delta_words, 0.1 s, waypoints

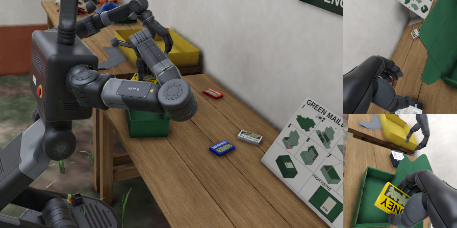R -54 599 1349, 1 100 9, 19 -10 98, 53, tips 15 9 124, 21 77 125, 4 77 125, -12 77 121, -28 90 109. L -2 600 1665, 9 100 -4, -93 10 36, 46, tips 15 -16 125, 21 -77 125, 4 -77 126, -13 -77 122, -28 -79 109. Base. Camera 851, 4 49 87, 100 -9 0

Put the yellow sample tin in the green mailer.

R right 0 tipaway 0 close 14t502519498i500490499m500495499r500497500l500500500 L left 1 up 1 tipaway 0 open 1t500500500i500499500m500500500r500500500l500499500 B503512409
